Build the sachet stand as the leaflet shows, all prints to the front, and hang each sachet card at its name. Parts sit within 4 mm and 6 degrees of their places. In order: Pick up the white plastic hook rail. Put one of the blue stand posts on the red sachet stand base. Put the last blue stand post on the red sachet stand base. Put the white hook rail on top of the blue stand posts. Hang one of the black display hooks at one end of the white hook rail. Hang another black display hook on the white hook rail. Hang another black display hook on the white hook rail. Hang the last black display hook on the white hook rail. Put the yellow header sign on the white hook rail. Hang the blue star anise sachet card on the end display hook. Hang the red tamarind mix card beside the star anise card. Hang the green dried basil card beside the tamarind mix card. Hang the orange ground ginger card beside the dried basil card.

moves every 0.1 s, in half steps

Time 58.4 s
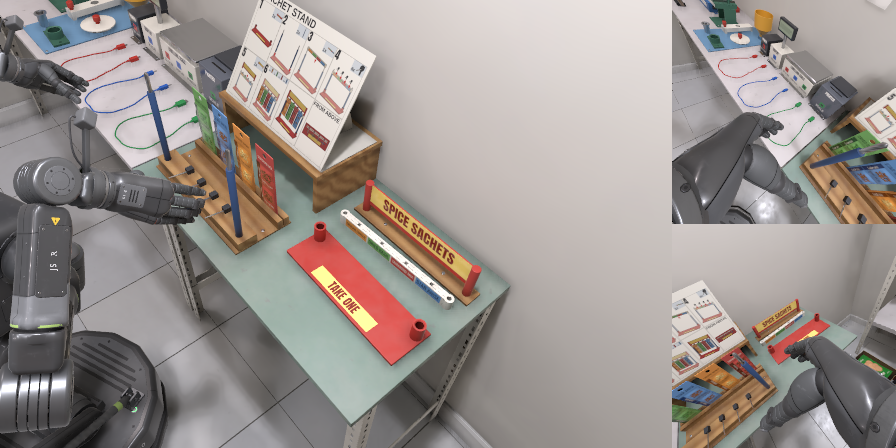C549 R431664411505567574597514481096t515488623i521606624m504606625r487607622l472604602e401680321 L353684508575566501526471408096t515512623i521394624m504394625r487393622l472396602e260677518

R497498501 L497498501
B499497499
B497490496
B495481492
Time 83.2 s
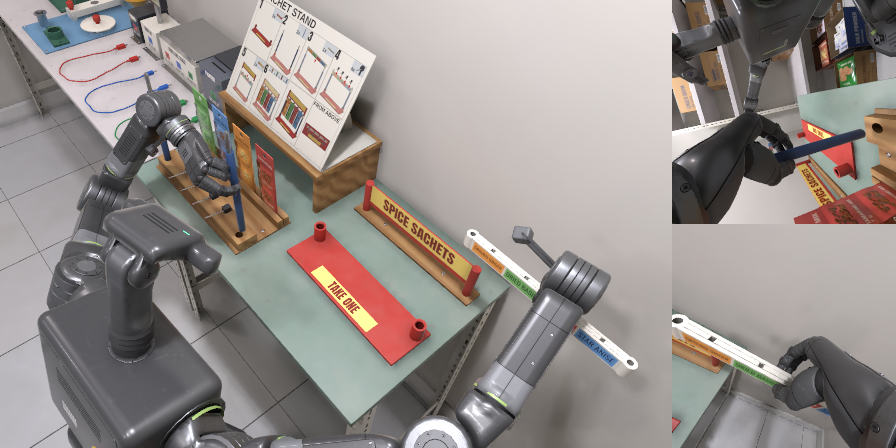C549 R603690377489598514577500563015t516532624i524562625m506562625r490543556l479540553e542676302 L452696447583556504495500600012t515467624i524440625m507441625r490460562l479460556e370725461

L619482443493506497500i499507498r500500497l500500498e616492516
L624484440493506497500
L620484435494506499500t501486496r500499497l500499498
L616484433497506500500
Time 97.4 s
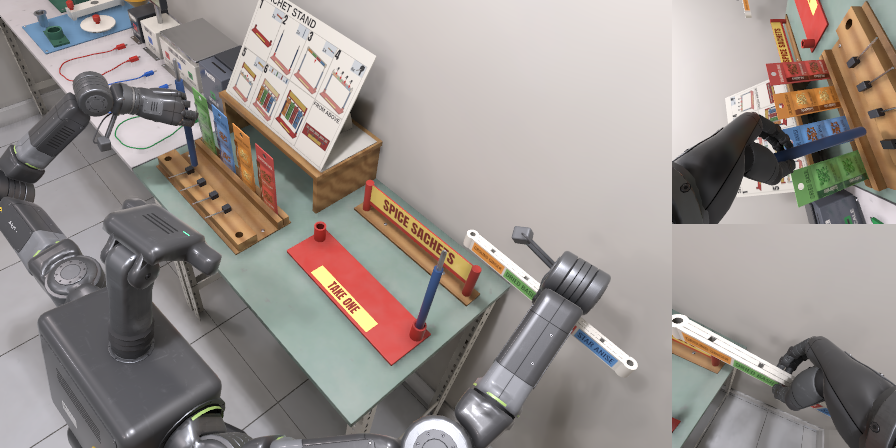C549 R603691377489598514577500563015t516532624i524562625m506562625r490543556l479540553e543677302 L420689495525561576405501531010t515467624i524440626m507444625r490458557l478459552e329703441

L608482404492504503500e576484566
Re501506502 L607482402495502503500e585476565
L606484403497500502500e596472560
L607486402497498502500e615464559
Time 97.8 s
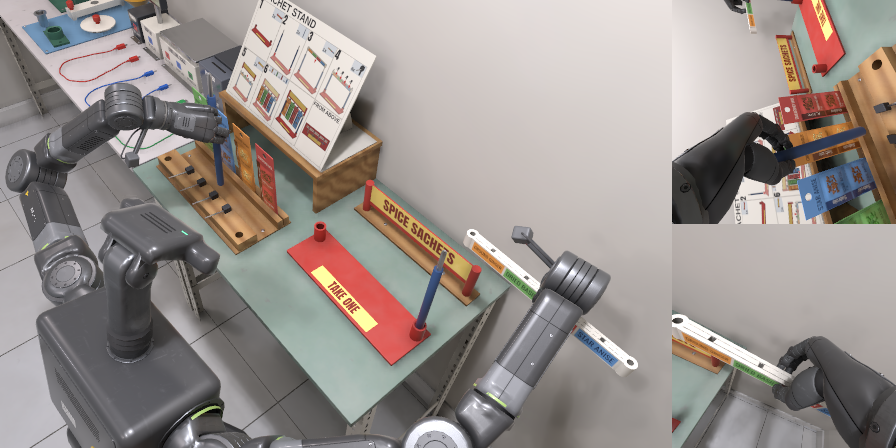C549 R603691377489598514577500563015t516532624i524562625m506562625r490543556l479540553e543678302 L441687476524564573405500532010t515467624i523440625m507444625r490458556l478459551e345700453

L612488406497498502500
L615490409501496502500
L619496419503494500500
L625498431506492501500
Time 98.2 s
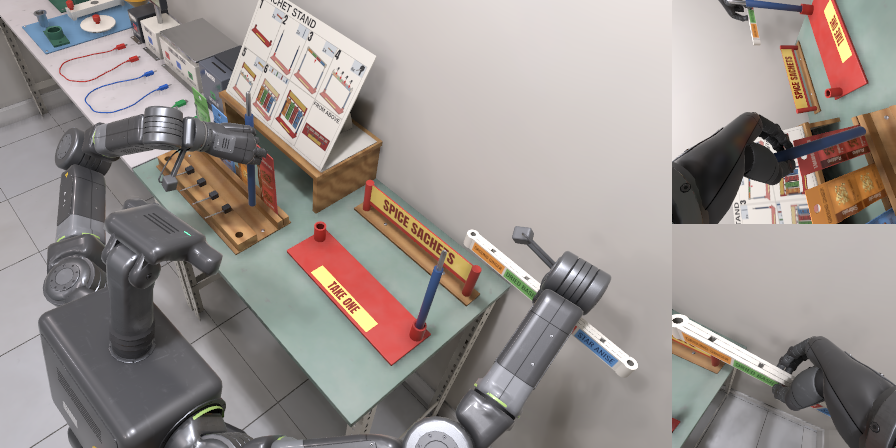C549 R603691377489598514577500563015t516532624i524562625m506562625r490543556l479540553e543678302 L464685459521564573404499529010t515467624i523440625m507445625r490458556l478459551e372691462

L631504449509490499500
L634508464511490495500e640468490
L626514477513490494500e622480482
L612516485513492494500
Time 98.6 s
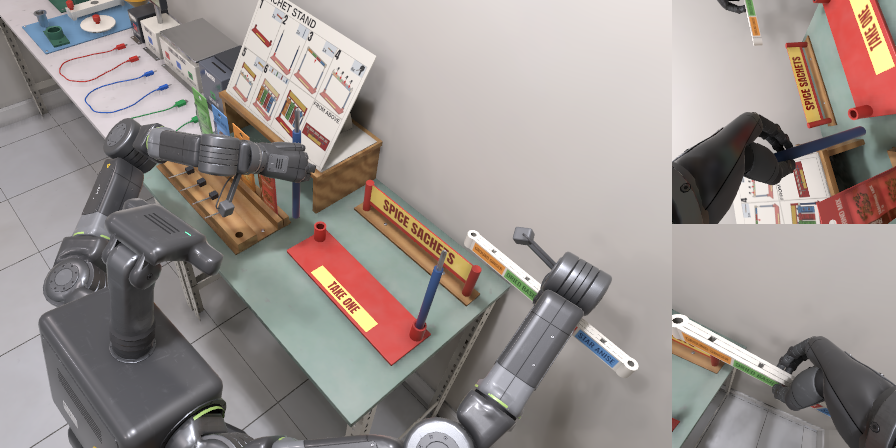C549 R603691377489598514577500563015t516532624i524562625m506562625r490543556l479540553e543678302 L486687452517560578403499523010t515467624i523440625m507445625r490458556l478459551e399685461

L579526491509494496500
L545530498
L516522501
L501508502500500497500
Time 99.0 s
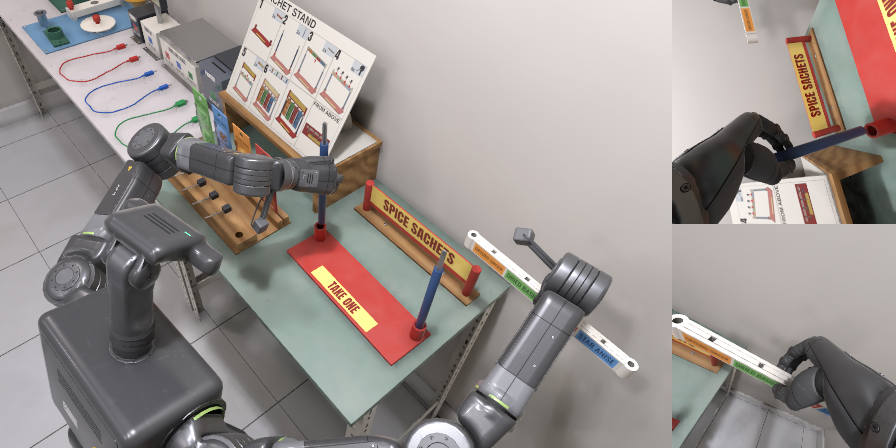C549 R603691377489598514578500563015t516532624i524562625m506562625r490543556l479540553e543677302 L501692451515556582402499519010t515467625i523440625m507445625r490458556l478459551e409686459

hold
hold
hold
hold
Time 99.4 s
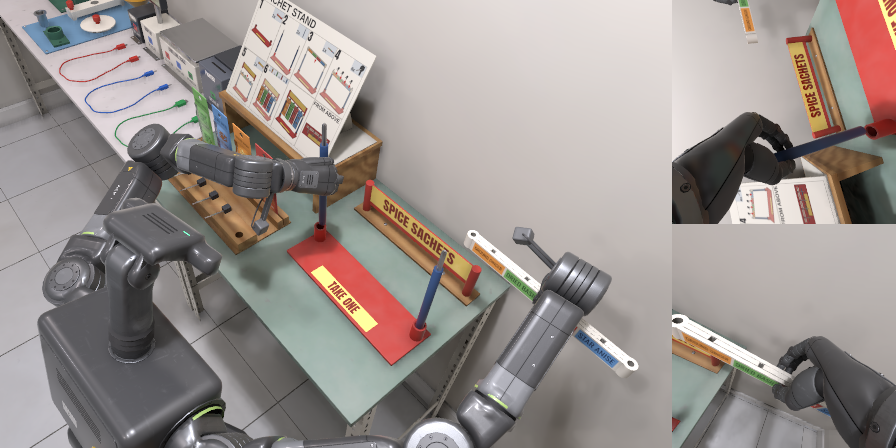C549 R603691377489598514577500563015t516532624i524562625m506562625r490543556l479540553e543677302 L501692451516556582402500519010t515467625i523440625m507445625r490458556l478459551e409687459

L496498501
L494498502
L494498502
hold
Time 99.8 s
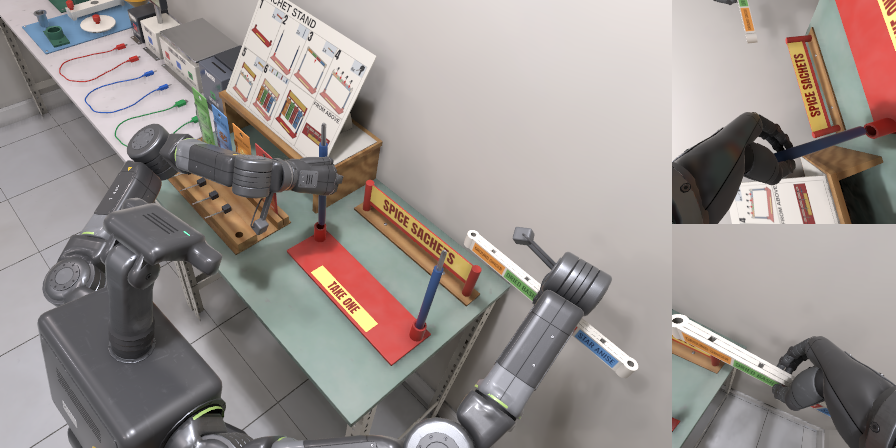C549 R603691377489598514577500563015t516532624i524562625m506562625r490543556l479540553e543677302 L501692451516556582402500519010t515467625i523440625m507445625r490458556l478459551e409687460

hold
Lt502486495i499508498m499506497r500499500l501501501
hold
hold
Lt501486496i499508497l501501501
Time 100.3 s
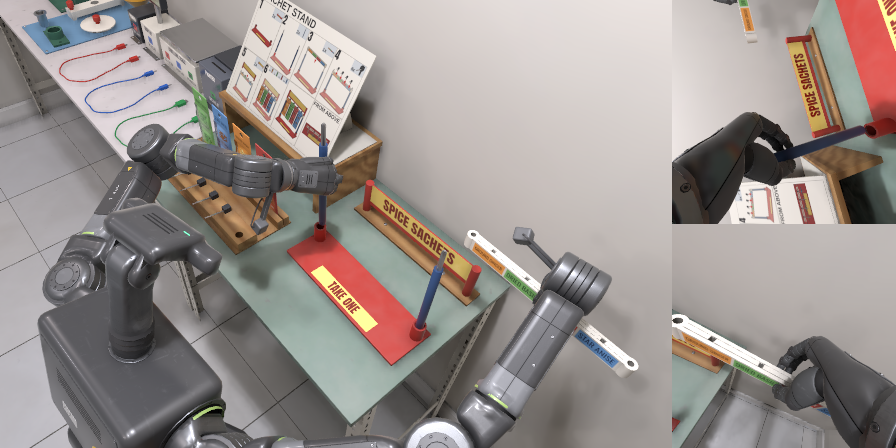C549 R603691377489598514577500563015t516532624i524562625m506562625r490543556l479540553e543677302 L501692451516556582402500519010t516467624i524440626m506445625r490457556l479459552e409687460

hold
Ll501501501
hold
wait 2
L490504497504498499500
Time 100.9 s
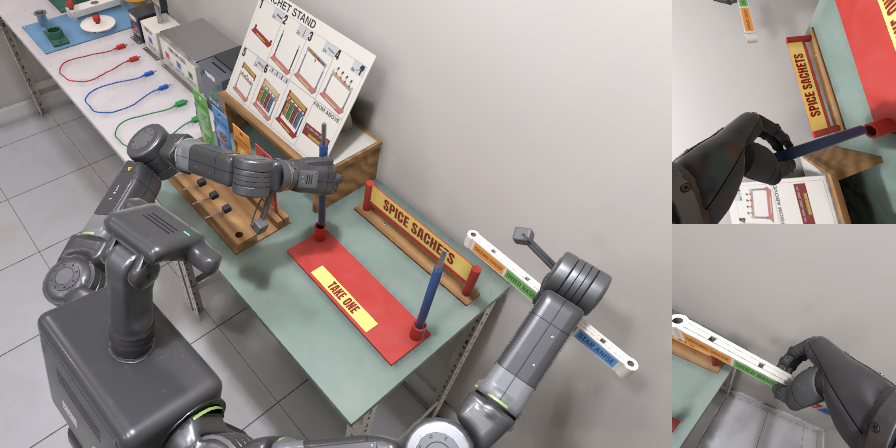C549 R603691377489598514577500563015t516532624i524562625m506562625r490543556l479540553e543677302 L501692451516556582402500519009t516467624i524440625m506445625r490457557l479461553e409687460

L485512493509498499500
L485516493509500499500
L490516497506500498500
L494516499
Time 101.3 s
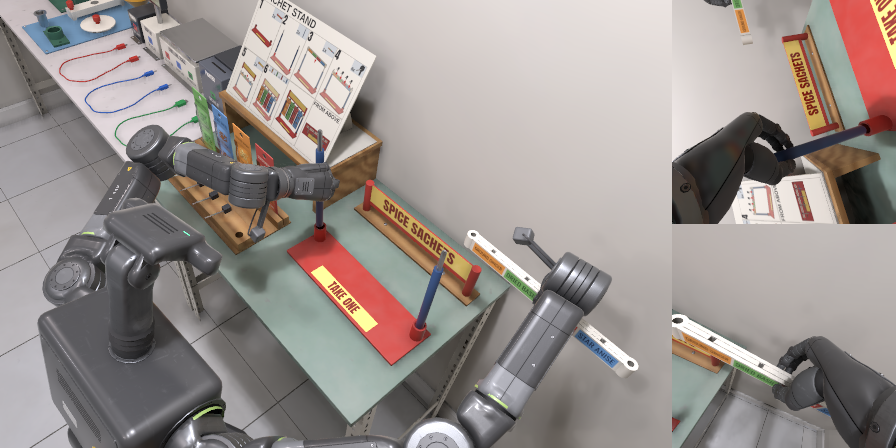C549 R603691377489598514577500563015t516532624i524562625m506562625r490543556l479540553e543677302 L499694450516552584402500518009t516467624i524440625m506445625r490457557l479461553e408688460

L496516501
L497510500
hold
L497498500
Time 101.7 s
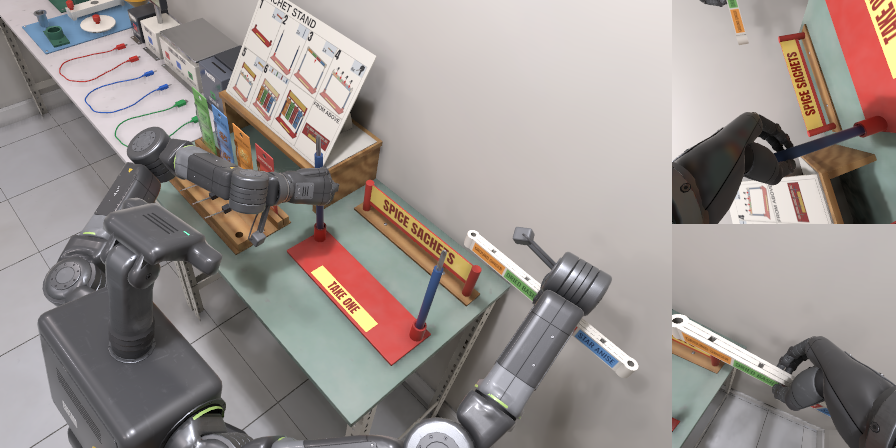C549 R603691377489598514577500563015t516532624i524562625m506562625r490543556l479540553e543677302 L499698450516551585402500518010t516467624i524440625m506445625r490457557l479461553e408690460

hold
hold
L497486500
L497478500
L496472498
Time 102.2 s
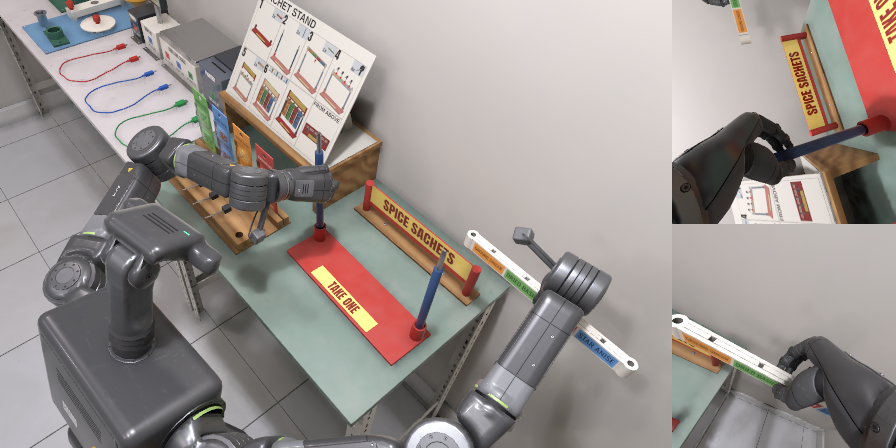C549 R603691377489598514577500563015t516532624i524562625m506562625r490543556l479540553e543677302 L499695450516551585402500518009t516467624i524440625m506445625r490457557l479461553e408689460

L496476498
L497482500
hold
hold
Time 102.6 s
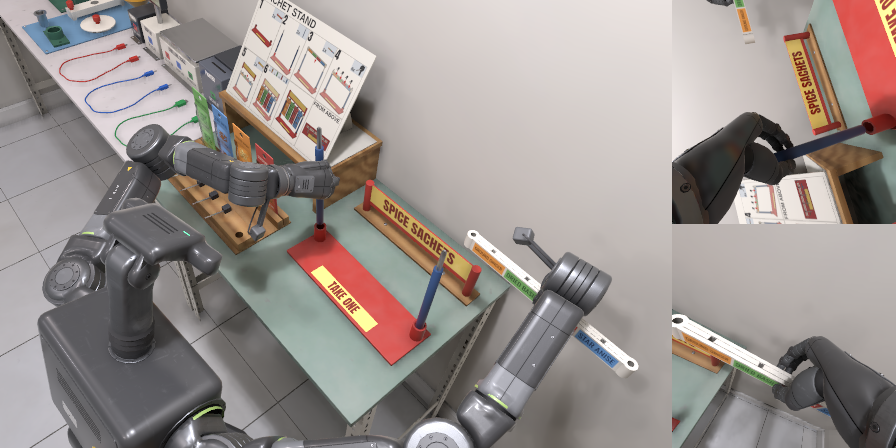C549 R603691377489598514577500563015t516532624i524562625m506562625r490543556l479540553e543677302 L499693450516551585402500518009t516467624i524440625m506445625r490457557l479461553e408687460

hold
L496504501497502502500
L496510501495502503500
L497516502495502503500
L497518502
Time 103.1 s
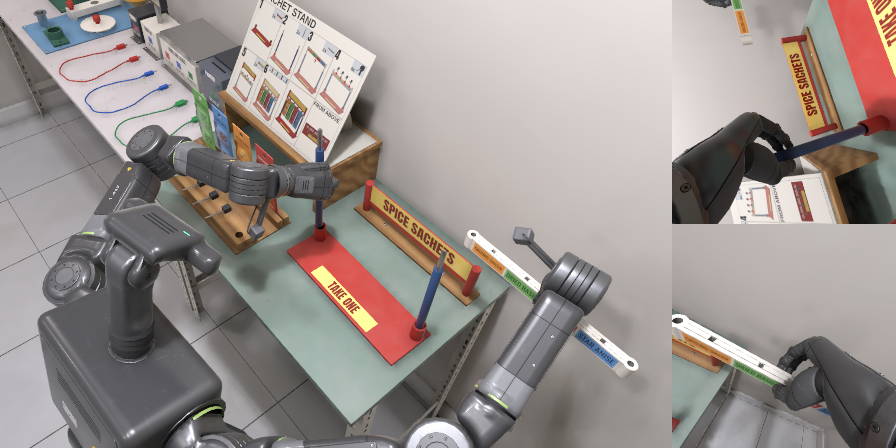C549 R603691377489598514577500563015t516532624i524562625m506562625r490543556l479540553e543677302 L499694450516553583402499519009t516467624i524440625m506445625r490457557l479461553e408688460

hold
L496504498
hold
hold
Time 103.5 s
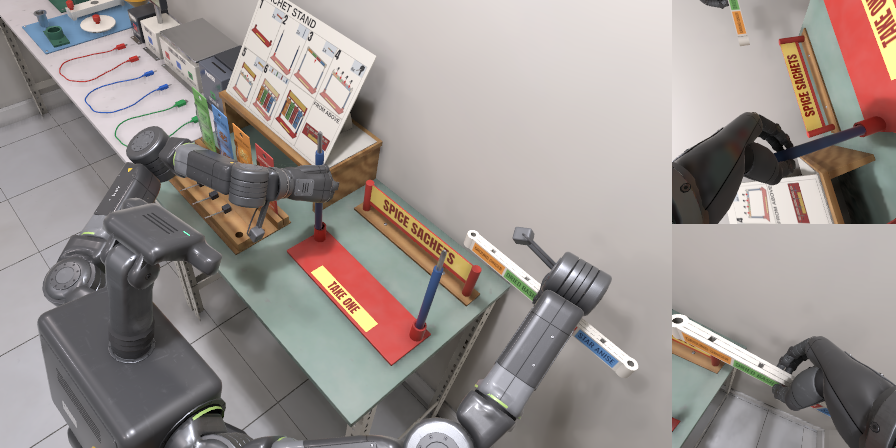C549 R603691377489598514577500563015t516532624i524562625m506562625r490543556l479540553e543677302 L499696450516553583402499519009t516467624i524440625m506445625r490457557l479461553e408689460

hold
L498490501
L498480501
L497472500e498480497
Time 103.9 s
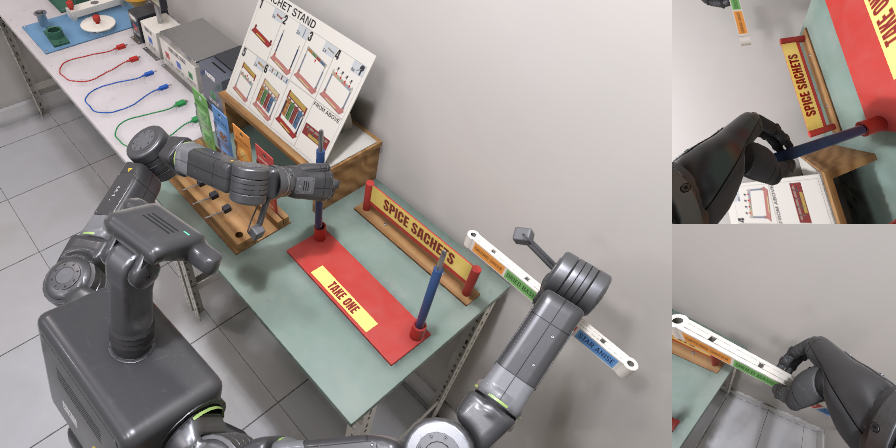C549 R603691377489598514577500563015t516532624i524562625m506562625r490543556l479540553e543677302 L499695450516554583402498519009t516467624i524440625m506445625r490457557l479461553e408689460

L494472499e499482496
hold
L496490501
hold
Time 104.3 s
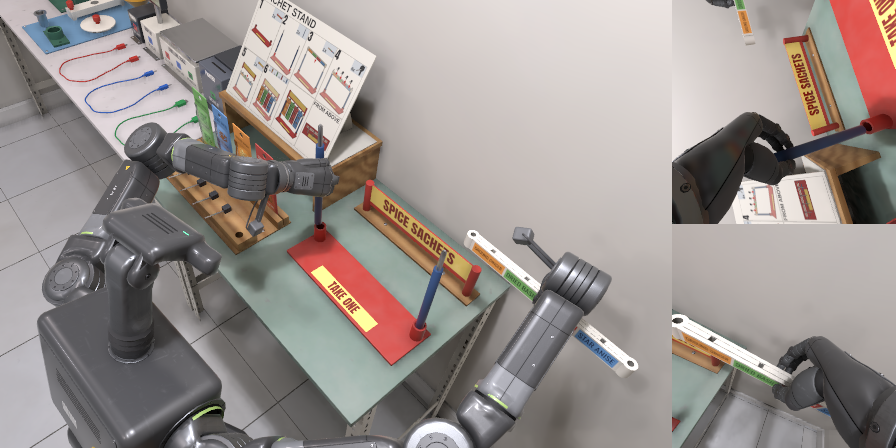C549 R603691377489598514577500563015t516532624i524562625m506562625r490543556l479540553e543677302 L499692450516554583402498519009t516467624i524440625m506445625r490457557l479461553e408686460

hold
hold
L499508498500500497500
L499518498502500496500
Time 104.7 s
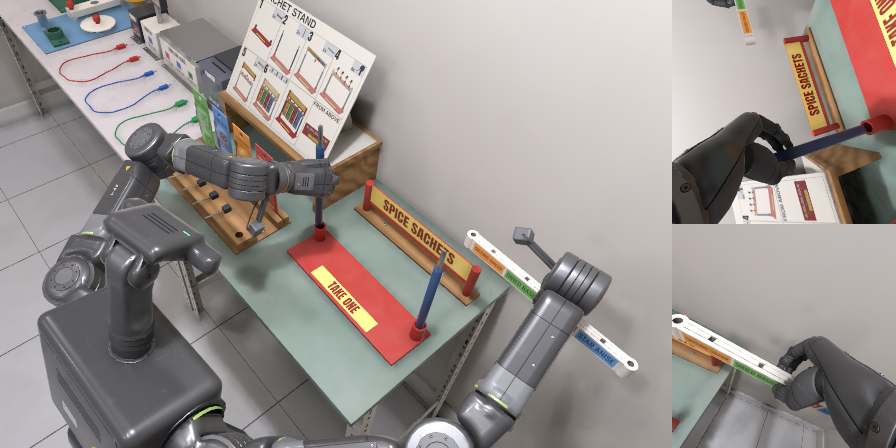C549 R603691377489598514577500563015t516532624i524562625m506562625r490543556l479540553e543677302 L499692450516553583402499519009t516467624i524440625m506445625r490457557l479461553e408686460

L499526498
L497520500
L497512500
hold
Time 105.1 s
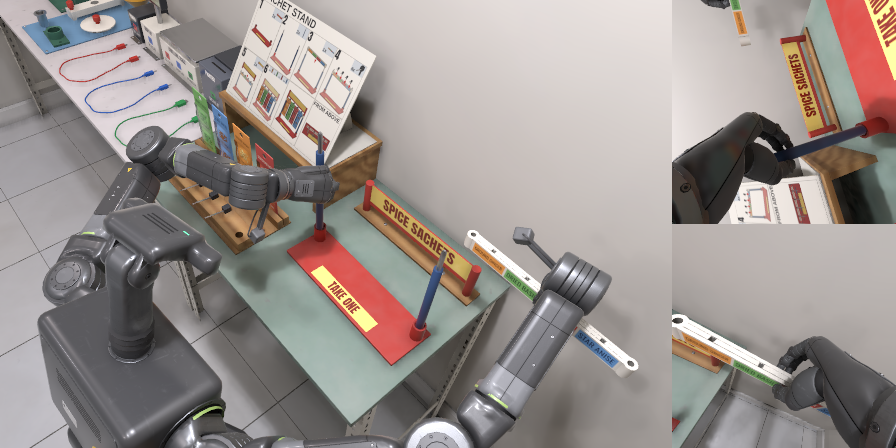C549 R603691377489598514577500563015t516532624i524562625m506562625r490543556l479540553e543677302 L499696450516553584402500519009t515467624i524440625m506445625r490457557l479461553e408689460

hold
hold
L497492500
L497482500
L497472500
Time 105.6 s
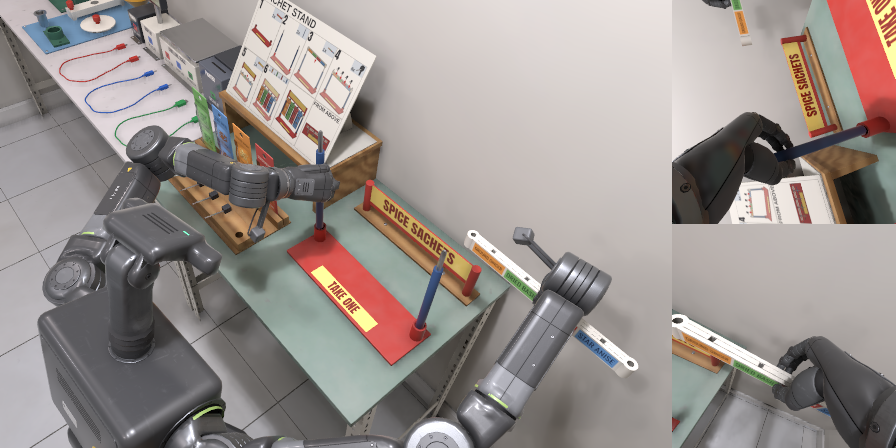C549 R603691377489598514577500563015t516532624i524562625m506562625r490543556l479540553e543677302 L499696450516553583402500519009t516467624i524440625m506445625r490457557l479461553e408689460

L497472500
L497480500
L496490501
hold
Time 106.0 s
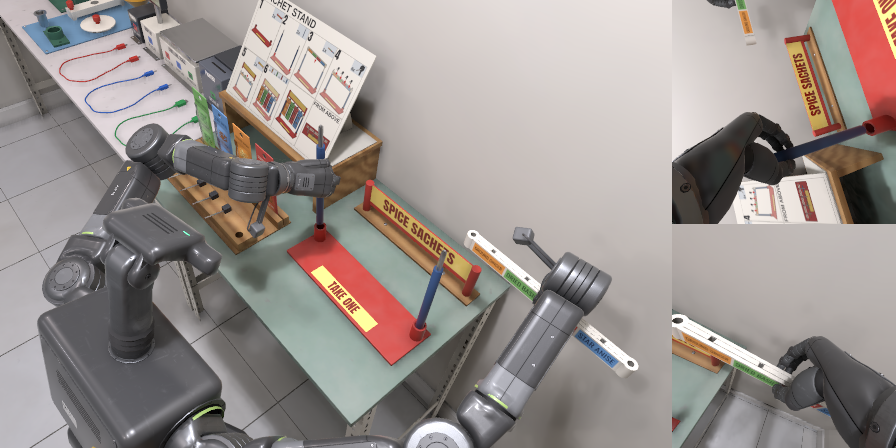C549 R603691377489598514577500563015t516532624i524562625m506562625r490543556l479540553e543677302 L499692450516553583402500519009t516467624i524440625m506445625r490457557l479461553e408687460

hold
L496508501500498500500
L494516499
L494522499
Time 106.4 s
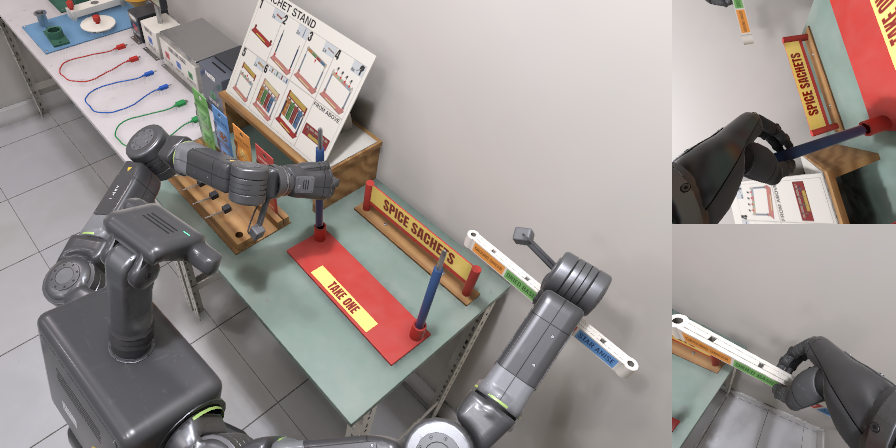C549 R603691377489598514577500563015t516532624i524562625m506562625r490543556l479540553e543677302 L499694450516553584402500519009t516467624i524440625m506445625r490457557l479461553e408688460

L496520501
L497514500
hold
hold
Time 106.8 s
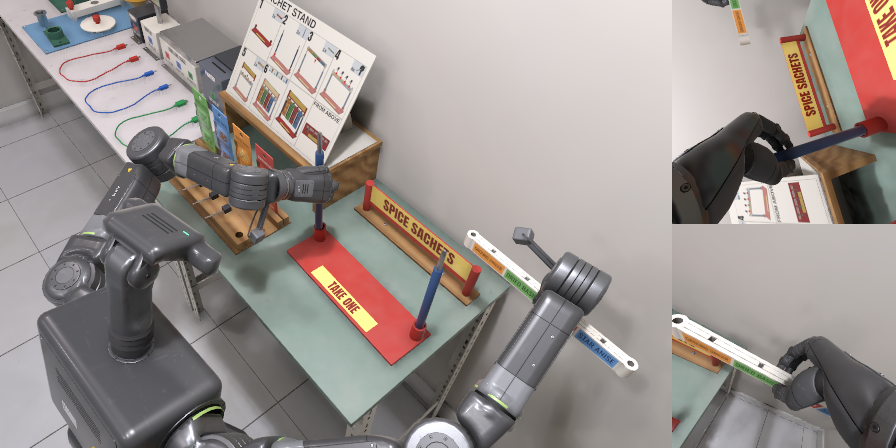C549 R603691377489598514577500563015t516532624i524562625m506562625r490543556l479540553e543677302 L499696450516553584402500519009t515467624i524440625m506445625r490457557l479461553e408689460

L496512501
L496526501
L496540501
L497546500e498518504
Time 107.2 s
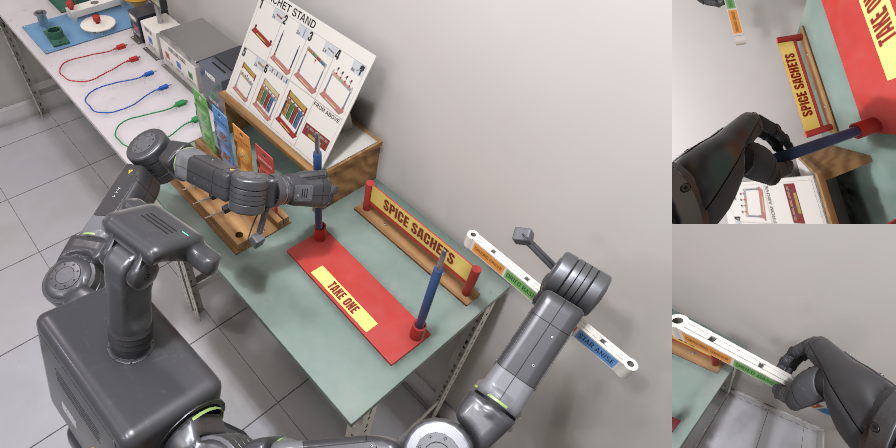C549 R603691377489598514577500563015t516532624i524562625m506562625r490543556l479540553e543677302 L499700450516552584402500518008t512467624i524441625m506446625r490457557l479461553e407691461

L500544500i499505498l500501502
L499538498t506486496
hold
L496514498l500501502
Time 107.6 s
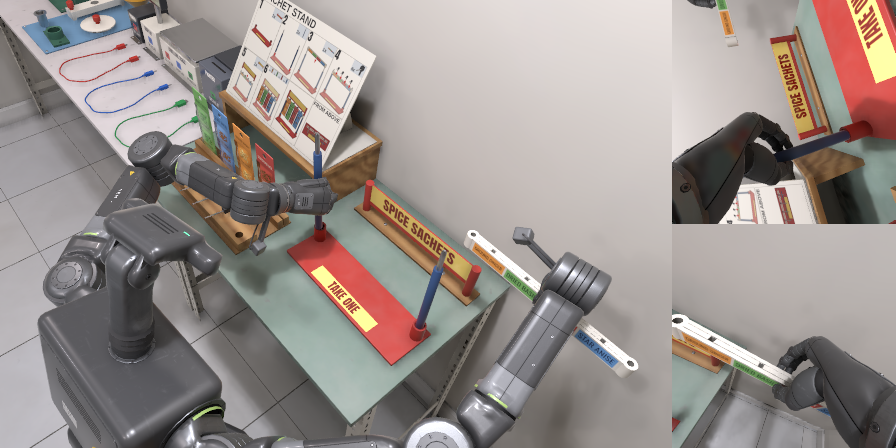C549 R603691377489598514577500563015t516532624i524562625m506562625r490543556l479540553e543678302 L499705450516551584402500518008t512467624i524441625m506447624r490457556l479462554e407694461

hold
hold
R490494507505498504500 L496504501498500501500
R484488516509496509500 L496500501500498500500
R474482528516490516500
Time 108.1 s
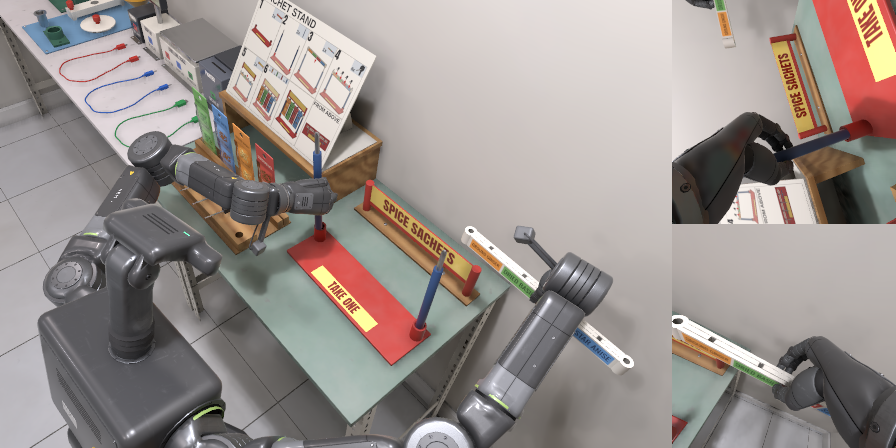C549 R602690379485597517576500565015t516532624i524562625m506562625r490543556l479540553e543678303 L499705451515551585402500518007t512466624i524440625m506447624r490457556l479462555e407694461

R468478537521486522500 L496500498
R462478544526486526500
R460478548527484528500
R459476549528484529500 L497500500
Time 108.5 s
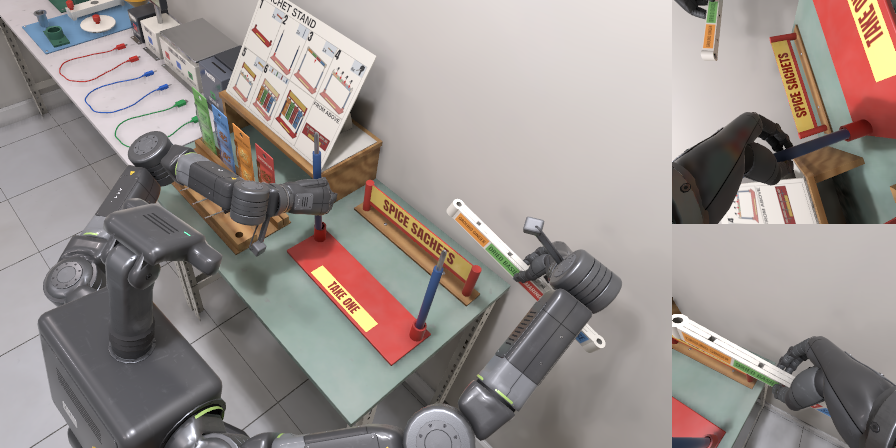C549 R595686387469591529570501571015t516532624i524562625m506562625r490543556l479540553e543679308 L499705450515551585402500518007t512466624i524440625m506447624r490457556l479462555e407693461

R460478550528484529500
R460478548527484528500
R462480544524484524500
R470484534518488519500
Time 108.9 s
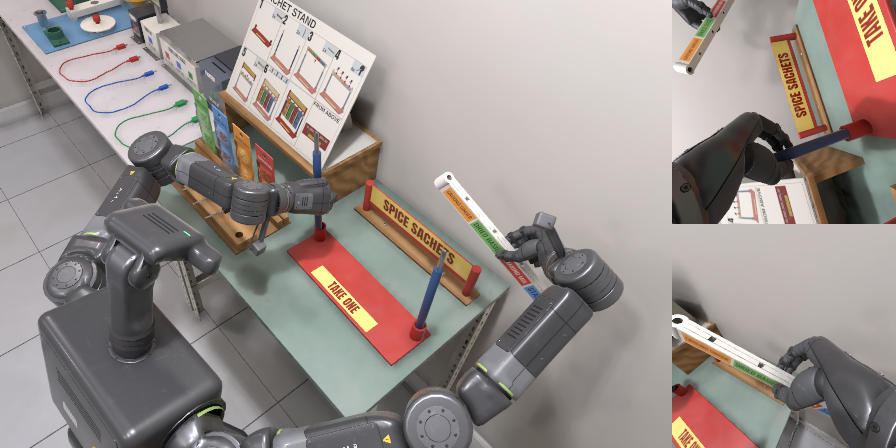C549 R587682398447575540561500580015t516532624i524562625m506562625r490543556l479540553e544682315 L499705451515551585402500518007t512466624i524440625m506447624r490457556l479462555e407693461

R477488523513492515500
R488492511
hold
R496496501
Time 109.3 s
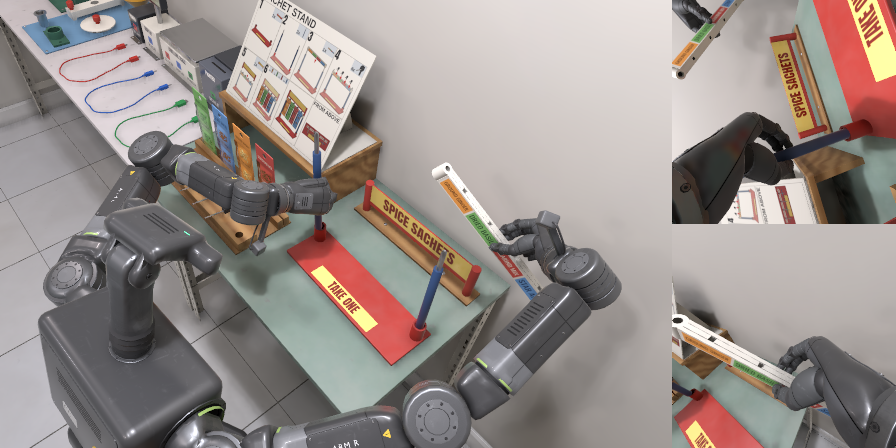C549 R585681400443571542559500581015t516532624i524562625m506562625r490543556l479540553e544683317 L499705451515551585402500518007t513466624i524440625m506447624r490457556l479462555e407693461

hold
hold
L500494503498500501500
L502488506498502504500
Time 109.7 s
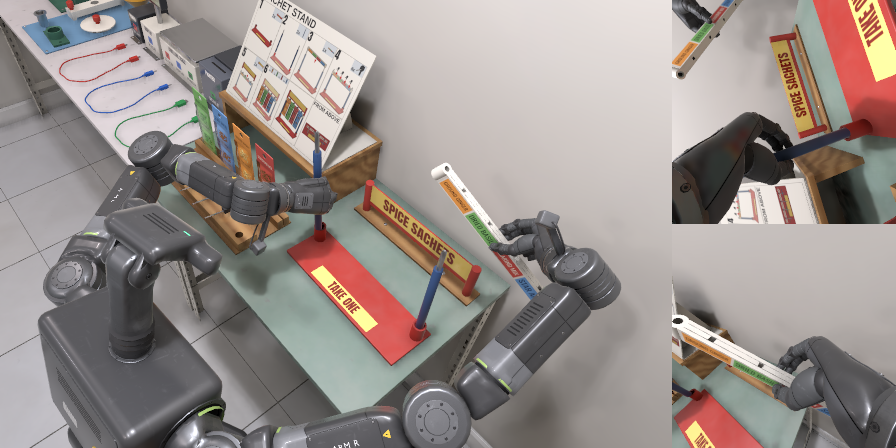C549 R585681400443571542559500581015t516532624i524562625m506562625r490543556l479540553e544683317 L499705451515551585402500518007t513466624i524440625m506447624r490457556l479462555e407693461

L505488511496504505500
L508490511496504505500
L504494509
L502496503500502500500
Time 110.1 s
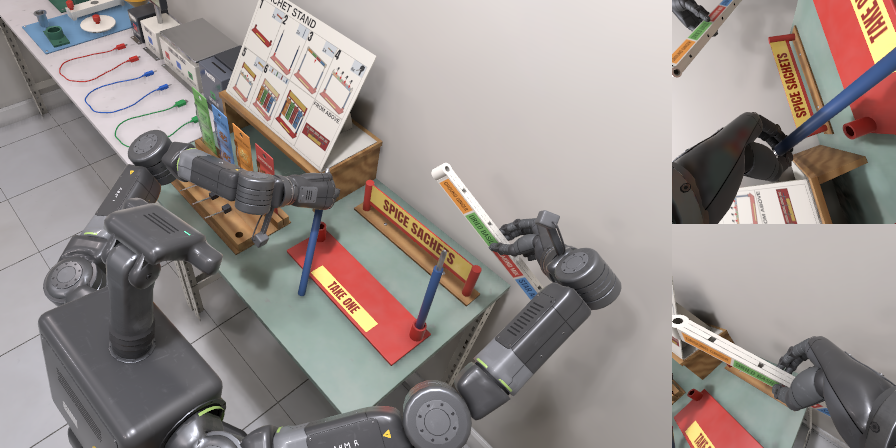C549 R585681400443571542559500581015t516532624i524562625m506562625r490543556l479540553e544683317 L500704453515553583402497519000t517456621i523444624m506449623r490457556l479462555e407692461

hold
L497498500
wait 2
L499496498500502500500
L501494494500504500500
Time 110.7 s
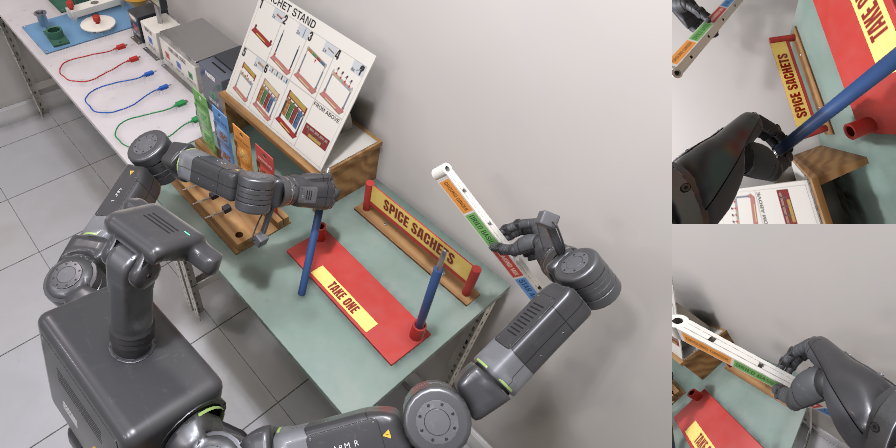C549 R585681400443571542559500581015t516532624i524562625m506562625r490543556l479540553e544683317 L501704453516553583402497520000t517456621i523444624m506449623r490457556l479462555e407693461

L505492489503508500500
L507488483504512499500
L511486478506516498500
L512482472507518495500
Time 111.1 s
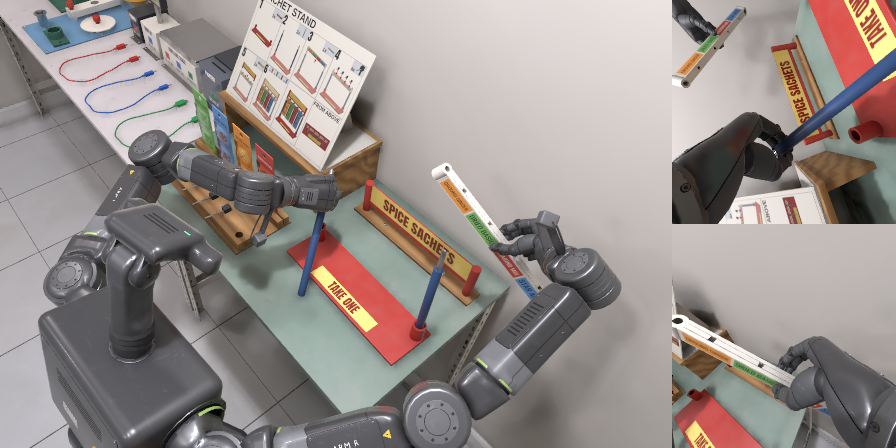C549 R585681400443571542559500581015t516532624i524562625m506562625r490543556l479540553e544683317 L503702450522551583404497527000t517456621i523444624m506449623r490457556l479462555e408692461

L511480468508522494500
L511478463508524494500
L511478460508528494500
L509478457508530494500
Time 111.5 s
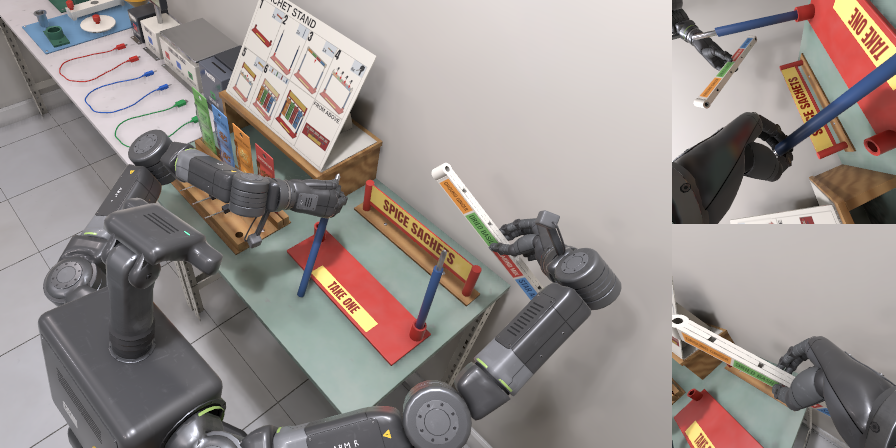C549 R585681400443571542559500581015t516532624i524562625m506562625r490543556l479540553e544683317 L506698443536546581409498542000t517456621i523444624m506449623r490457556l479462555e408692461

L503478456510530493500e488500504
Re499496498 L499480454510530493500e485498503
L495480455509532491500
L492480454508534490500
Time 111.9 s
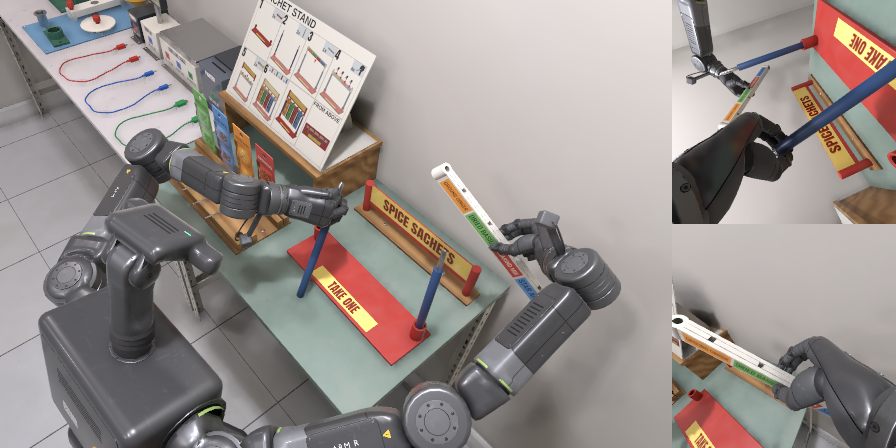C549 R585681400443571542559500581015t516532624i524562625m506562625r490543556l479540553e544682317 L508695435552539576418498557000t517456621i523444624m506449623r490457556l479462555e405692462

L486482456508534490500
L482482457508532490500
L478486462508530490500
L477488465506530491500
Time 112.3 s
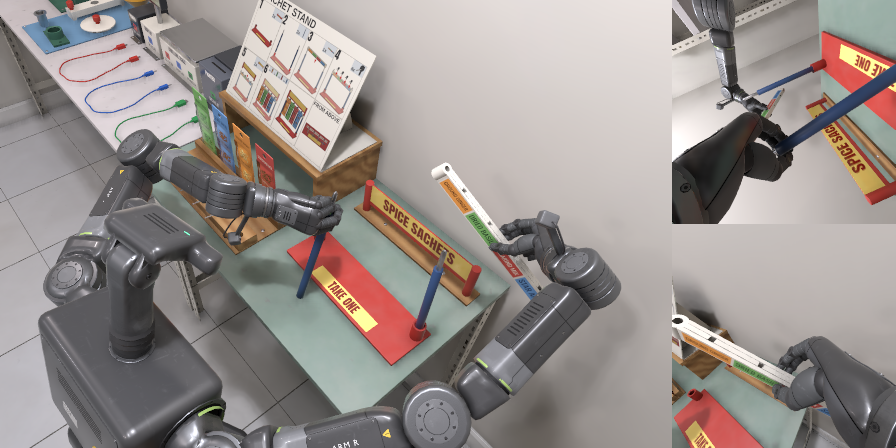C549 R585681400443571542559500581015t516532624i524562625m506562625r490543556l479540553e543682317 L506691426570532564432500574000t517456621i523444624m506449623r490457556l479462555e400694463

L475490468505530489500
L474490474503528490500
L473492480503524490500
L476492483504520492500
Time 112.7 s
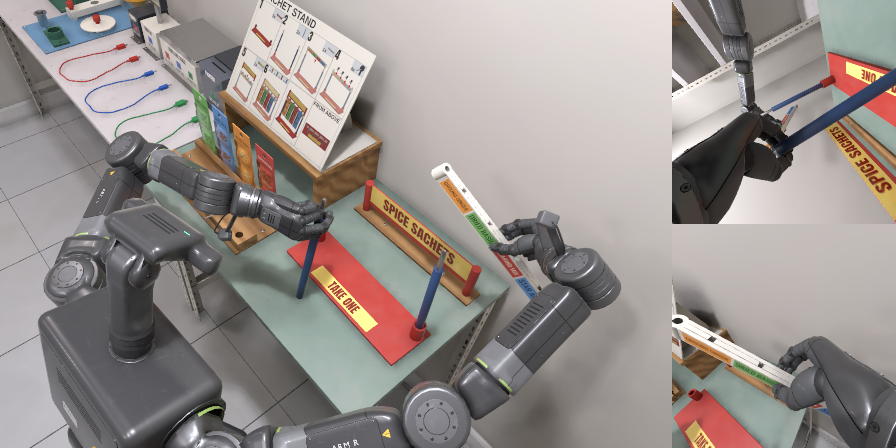C549 R585681400443571542559500581015t516532624i524562625m506562625r490543556l479540553e543682317 L502689419584524549449501586000t517456621i523444623m506449623r490457556l479462555e392697464

L480494485503518493500
L482494488501514494500
L487496492500510497500
L489498495500508497500
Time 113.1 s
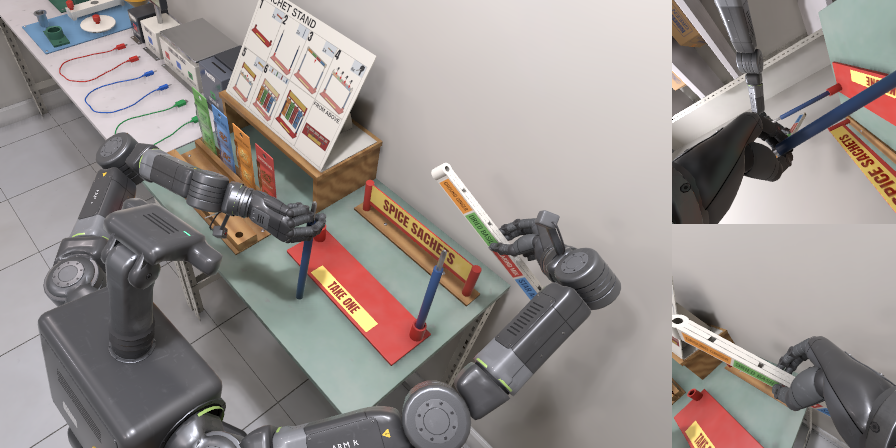C549 R585681400443571542559500581015t516532624i524562625m506562625r490543556l479540553e543682317 L499688417589520541457502590000t517456621i523444623m506449623r490457556l479462555e388698465

hold
hold
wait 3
L499498498
L498498497
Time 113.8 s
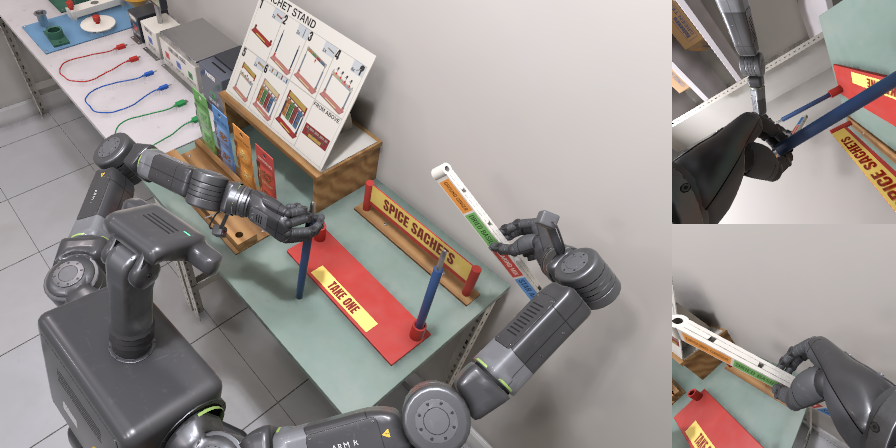C549 R585681400443571542559500581015t516532624i524562625m506562625r490543556l479540553e543682317 L499688416590520539460502592000t517456621i523444623m506449623r490457556l479462555e386698465

hold
hold
hold
L496498498502500499500
L492498496503500498500
